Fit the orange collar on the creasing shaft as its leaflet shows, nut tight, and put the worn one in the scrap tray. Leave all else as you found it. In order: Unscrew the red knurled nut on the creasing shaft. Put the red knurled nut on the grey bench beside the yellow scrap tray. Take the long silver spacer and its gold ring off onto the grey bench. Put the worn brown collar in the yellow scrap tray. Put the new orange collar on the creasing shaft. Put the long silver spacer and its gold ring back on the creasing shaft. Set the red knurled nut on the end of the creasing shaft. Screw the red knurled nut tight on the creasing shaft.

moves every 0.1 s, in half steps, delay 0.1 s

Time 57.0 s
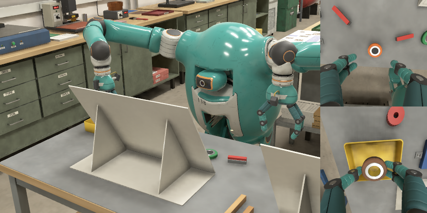C521 R443641618500600500581500441046t500468645i512532646m488531646e430574691 L585631537500600500417500556078t500548645i512453647m488453647e657581555

hold
R501514501500498500500
R503532503
R503546503500496500500
R500550500
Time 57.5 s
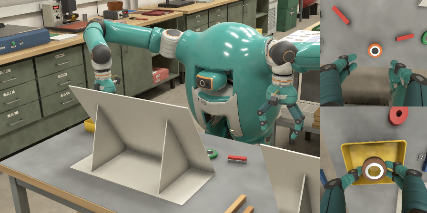C521 R443645618500600500582500442046t500468645i512532646m488531646e430575691 L585631537500600500417500556078t500548645i512453647m488453647e657581555

R500542500
R500528500
R500516500
R500510500
